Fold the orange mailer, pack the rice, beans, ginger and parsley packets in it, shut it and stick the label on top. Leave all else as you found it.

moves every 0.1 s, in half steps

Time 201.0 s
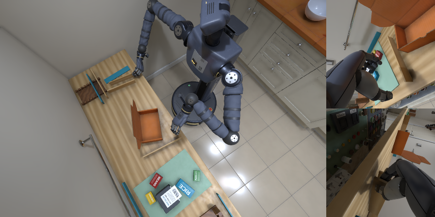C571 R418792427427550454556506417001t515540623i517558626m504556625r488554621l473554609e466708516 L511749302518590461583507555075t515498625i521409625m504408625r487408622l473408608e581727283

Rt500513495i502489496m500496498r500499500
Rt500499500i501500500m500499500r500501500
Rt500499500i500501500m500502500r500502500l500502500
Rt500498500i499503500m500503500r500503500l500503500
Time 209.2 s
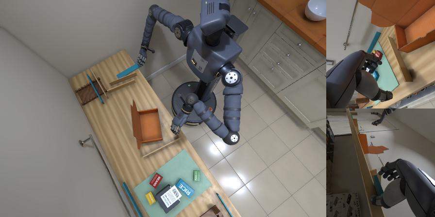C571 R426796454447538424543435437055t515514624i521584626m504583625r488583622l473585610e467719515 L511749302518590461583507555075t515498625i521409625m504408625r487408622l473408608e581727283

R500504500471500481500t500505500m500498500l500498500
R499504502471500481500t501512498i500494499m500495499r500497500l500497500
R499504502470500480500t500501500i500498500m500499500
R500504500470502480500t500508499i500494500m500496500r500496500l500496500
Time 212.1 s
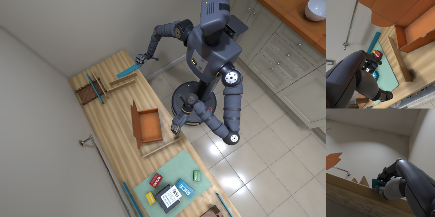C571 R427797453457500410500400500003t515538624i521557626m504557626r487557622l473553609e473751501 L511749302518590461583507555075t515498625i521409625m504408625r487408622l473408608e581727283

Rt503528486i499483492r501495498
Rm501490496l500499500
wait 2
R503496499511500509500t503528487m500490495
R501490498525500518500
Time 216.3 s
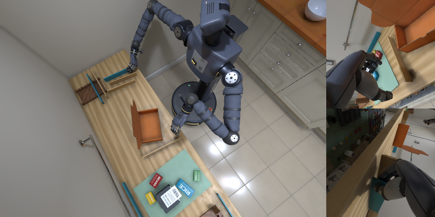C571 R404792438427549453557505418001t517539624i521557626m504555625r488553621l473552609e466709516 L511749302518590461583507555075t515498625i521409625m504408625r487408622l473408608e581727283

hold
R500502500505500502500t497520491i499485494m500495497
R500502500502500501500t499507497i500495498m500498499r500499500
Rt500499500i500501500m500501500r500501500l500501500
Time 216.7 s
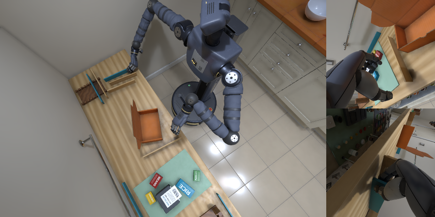C571 R404792438426549454557510418003t516538624i520557626m504555625r488553621l473553609e466708517 L511749302518590461583507555075t515498625i521409625m504408625r487408622l473408608e581727283

R500500500t500498500i501502500m500502500r500503500l500503500
Rt500498500i500503500m500503500r500504500l500504500
Rt500497500i500504500m500504500r500505500l500505500
Rt499491500i500508500m500509500r500509500l500513500
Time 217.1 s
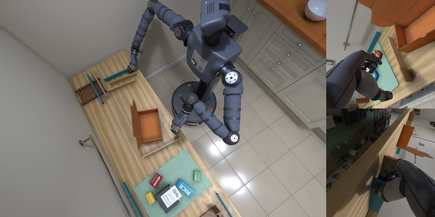C571 R404792438426549454557510418011t517535624i520562626m504560625r488558621l473558609e466708517 L511749302518590461583507555075t515498625i521409625m504408625r487408622l473408608e581727283

Ri500506500r500509500l500511500
Rl500509500
Rr500503501
R502500501t499496501i501503500m500503501r500504501l500504500
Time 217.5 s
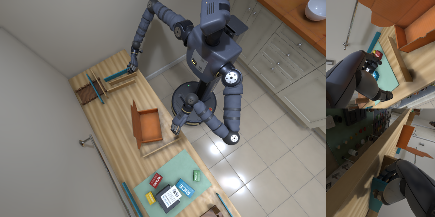C571 R404792438426549454557510418024t516527624i520567626m504566625r488567622l473569609e466708517 L511749302518590461583507555075t515498625i521409625m504408625r487408622l473408608e581727283

R512494508
R525488518t500496500i500504500m500504500r500504500l500504500
R536480527500502500500t500495500i500505500m500506500r500506500l500506500
R543474530499504497500t500498500i500502500m500503500r500502500l500502500
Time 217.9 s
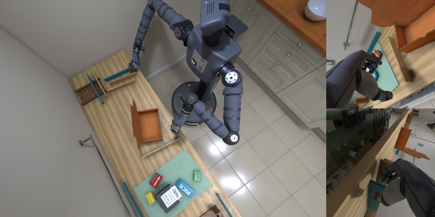C571 R410789443425549455556510417035t515522624i521572626m504572626r488573622l473575609e467702518 L511749302518590461583507555075t515498625i521409625m504408625r487408622l473408608e581727283

R541462525500506489500t500494500i500505500m500505500r500505500l500505500
R538452517504512482500t500497500i500503500m500502500r500503500l500503500
R532442506504516476500t500495500i500505500m500505500r500505500l500505500e525428507
R528438497503520473500i500502500m500503500l500502500e527432503
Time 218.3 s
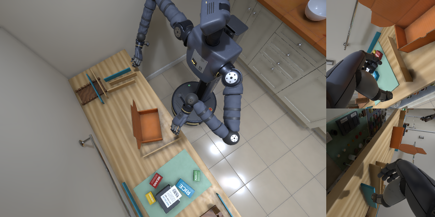C571 R417780446428559462550505413042t515518625i521576626m504576626r488576622l473579610e472687520 L511749302518590461583507555075t515498625i521409625m504408625r487408622l473408608e581727283

R525442487502522472500t500496500i500503500m500504500r500503500l500503500
R525450478502522472500i500503500r500502500
R522456466498522475500t500498500r500502500l500503500
R522462455497524477500t500498500i500502500m500502500r500502500
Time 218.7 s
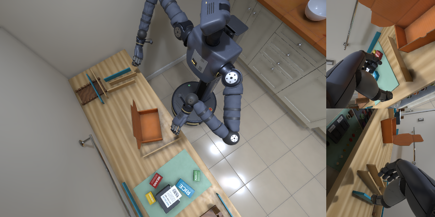C571 R423769441437574475532496405050t515514625i521580626m504580626r488580622l473582610e475675519 L511749302518590461583507555075t515498625i521409625m504408625r487408622l473408608e581727283

R521468444495526476500
R522474437494526475500i500501500r500502500l500501500
R521476433493524477500t500499500i500501500
R522476431495524478500t500499500i500502500m500501500l500501500
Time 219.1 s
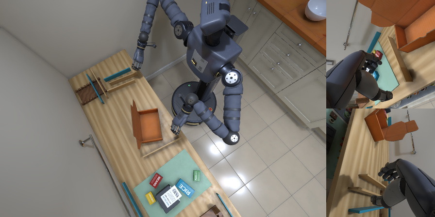C571 R428764429446583483514489402052t515513625i521581626m504581626r488582622l472584610e476683522 L511749302518590461583507555075t515498625i521409625m504408625r487408622l473408608e581727283

R520476430495526478500i500501500
R520476432495528478500t500498500i500501500m500501500r500501500l500501500
R520474432495526478500
R520474432495526478500i500501500m500501500r500501500l500501500
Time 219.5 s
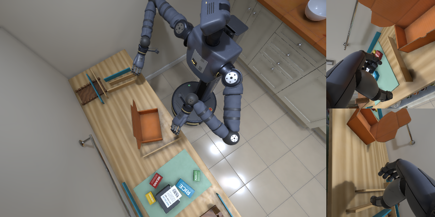C571 R434758412460591489490484402055t515511625i521582626m504582626r488583622l472585610e469698519 L511749302518590461583507555075t515498625i521409625m504408625r487408622l473408608e581727283

R519476434495526478500r500501500
R519476434495526478500t500499500i500502500m500502500r500502500l500501500
R519478434495528478500r500501500
R519478434495528478500t500498500r500501500l500501500
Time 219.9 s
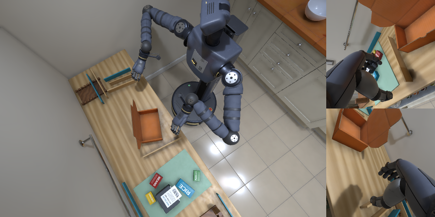C571 R439753398475596492467484407058t515510625i521584626m504584626r488584622l472586610e457712507 L511749302518590461583507555075t515498625i521409625m504408625r487408622l473408608e581727283

R520476432495526478500
R519478438495524478500e455536420
R513486462497516488500
hold
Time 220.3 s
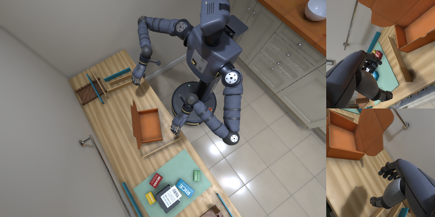C571 R442749387486599492453486413059t515509625i521584626m504584626r487584622l472587610e447720491 L511749302518590461583507555075t515498625i521409625m504408625r487408622l473408608e581727283

R502500501500500500500
hold
hold
B500500497
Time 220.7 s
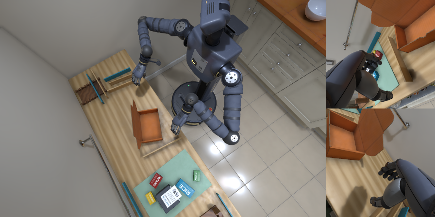C571 R442749387486599492452486413059t515509625i521584626m504584626r488584622l472587610e447720491 L511749302518590461583507555075t515498625i521409625m504408625r487408622l473408608e581727283

B499500491
B499500483
B499500476
R498500504 B498500470
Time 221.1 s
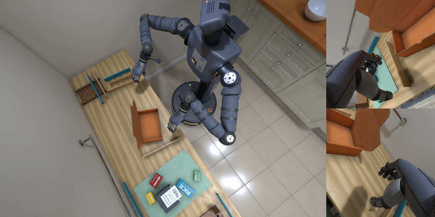C571 R441749395485599493448486416059t515509625i521584626m504584626r487584622l472587610e451720496 L505749305516590460586507550075t515498625i521409625m504408625r487408622l473408608e576727283

L497500501 B497500464
B497500457
B497500452
B496500447
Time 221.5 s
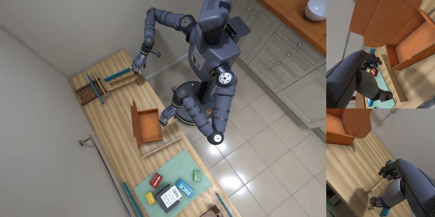C571 R440749412484599495437486424059t515509625i521584626m504584626r488584622l472587610e463720511 L491749315510590459592507538075t515498625i521409625m504408625r487408622l473408608e560727283

B496500442
R501500503 B496500436
B496500432
L499498502 B495500428
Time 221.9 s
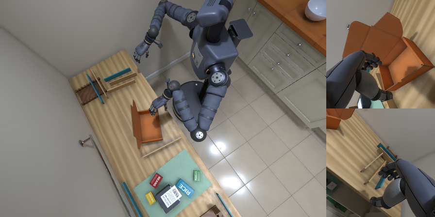C571 R443750438484599498423486437059t515509625i521584626m504584626r487584622l472587610e484720530 L474749333502590457598507520075t515498625i521409625m504408625r487408622l473408608e536727288

B495500425
B495500422
B494500420
B494500418
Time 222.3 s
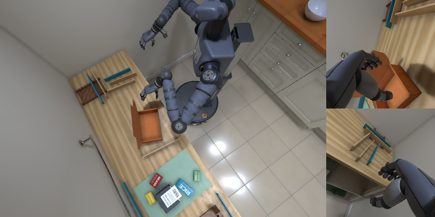C571 R454750467484599502411486457059t515509625i521584626m504584626r488584622l472587610e515720546 L459749358492590458600507496075t515498625i521409625m504408625r487408622l473408608e508727299

L502500501 B494500416
B495500414
B494500414
B494500415
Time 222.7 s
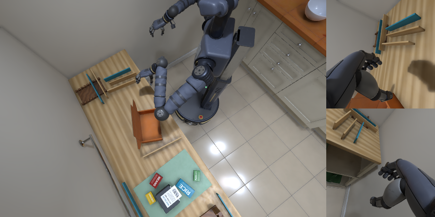C571 R472750495485599506403486481059t515509625i521584626m504584626r488584622l472587610e551720556 L449749388481590461595507471075t515498625i521409625m504408625r487408622l473408608e482727319

B494500416
B495500417
B494500419
B494500422
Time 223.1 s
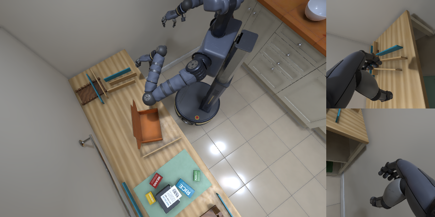C571 R496750517487599510401486506059t515509625i521584626m504584626r488584622l472587610e588720556 L448749418473590467585507448075t515498625i521409625m504408625r487408622l473408608e463727343

B495500424
B495500428
B495500432
B496500437
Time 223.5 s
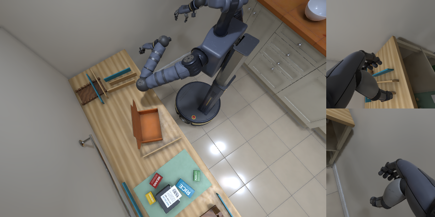C571 R521750530489599512405486527059t515509625i521584626m504584626r487584622l472587610e620720549 L452749444466590474572507431075t515498625i521409625m504408625r487408622l473408608e451727368

L499500497 B496500441
B496500447
B496500453
B497500459
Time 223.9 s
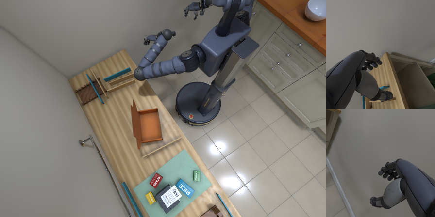C571 R540750536491599514410486541059t515509625i521584626m504584626r487584622l472587610e642720539 L459749462462590479561507421075t515498625i521409625m504408625r487408622l473408608e446727388

R498500499 B498500465
B498500471
L498500499 B498500478
R498500499 B499500485
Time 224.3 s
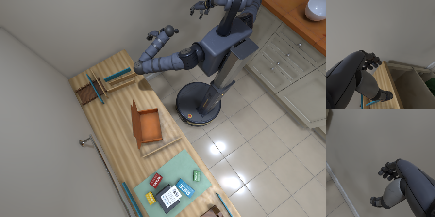C571 R550750538492599514414486549059t515509625i521584626m504584626r487584622l472587610e653720532 L464749471461590483554507416075t515498625i521409625m504408625r487408622l473408608e444727400

L499500497 B499500491
R498500499 B498500497
B493500500
B485500501
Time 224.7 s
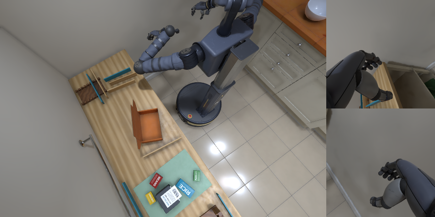C571 R552750537493599514414487549059t515509625i521584626m504584626r488584622l472587610e656720530 L465749471461590483553507416075t515498625i521409625m504408625r487408622l473408608e445727400

B475500500
B466500499
B457500498
B450500498
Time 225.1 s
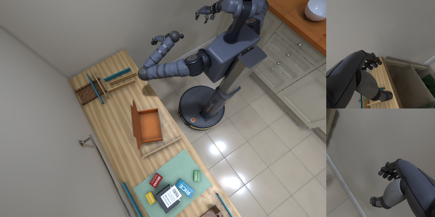C571 R561750524493599514414487549059t515509625i521584626m504584626r488584622l472587610e663720519 L474749457461590483553507416075t515498625i521409625m504408625r487408622l473408608e453727388

R501498498 B445500498
L502498496 B440500499
B435500499
B432500499
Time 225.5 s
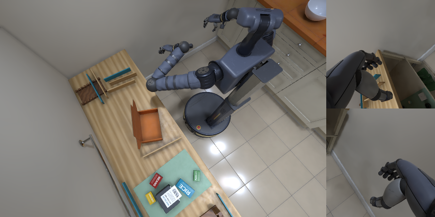C571 R577750502493599514414487549059t515509625i521584626m504584626r488584622l472587610e678720497 L490749435461590483553507416075t515498625i521409625m504408625r487408622l473408608e467727367

B431500500
B431500500
B432500500
B434500500
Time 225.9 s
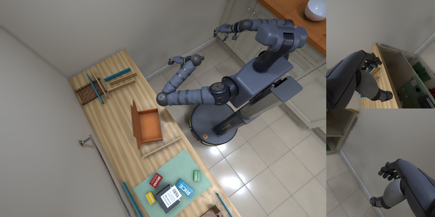C571 R592750480493599515414486549059t515509625i521584626m504584626r488584622l472587610e695720472 L505749413461590483553507416075t515498625i521409625m504408625r487408622l473408608e485727342

B438500500
R500500500 B443500500
B449500500
B455500500
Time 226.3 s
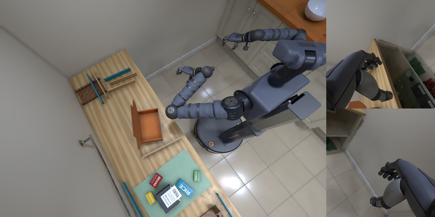C571 R608749456493599515414486549059t515509625i521584626m504584626r488584622l472587610e710720451 L521748390461590483553507416075t515498625i521409625m504408625r487408622l473408608e499727322

B463500500
B471500500
B480500500
B490500501
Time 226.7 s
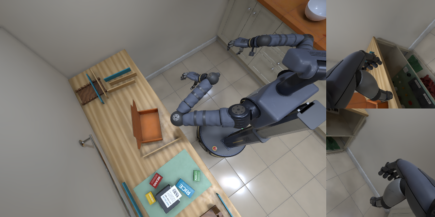C571 R615749447493599515414486549059t515509625i521584626m504584626r488584622l472587610e717720440 L527748380461590483553508416075t515498625i521409625m504408625r487408622l473408608e507727311

B498500503
B502500509
B504500519
B506500528
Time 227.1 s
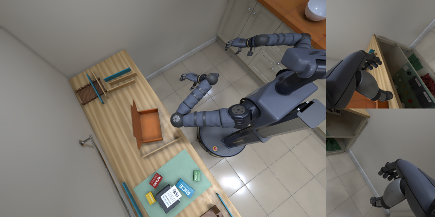C571 R610750447492599514413486547059t515509625i521584626m504584626r488584622l472587610e715720442 L525749378461590482556507417075t515498625i521409625m504408625r487408622l473408608e507727308

B507501536
R496500498 B508501543
L498500499 B510501550
B512501556
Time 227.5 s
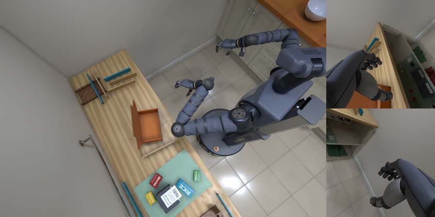C571 R590750445490599513407486534059t515509625i521584626m504584626r488584622l472587610e697720453 L516748364464590477567507426075t515498625i521409625m504408625r487408622l473408608e508727294

B514501563
R498500499 L499502497500498500500 B515501568
B515501572
B516501576
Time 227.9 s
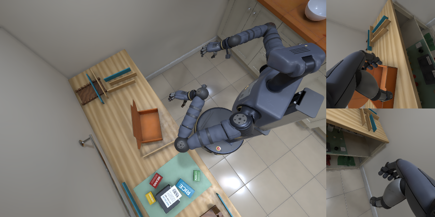C571 R562750436488599511402486514059t515509625i521584626m504584626r487584622l472587610e665721467 L506749342470590469581507442075t515498625i521409625m504408625r487408622l473408608e512727272

B517502579
B517502581
B517502581
B518502580
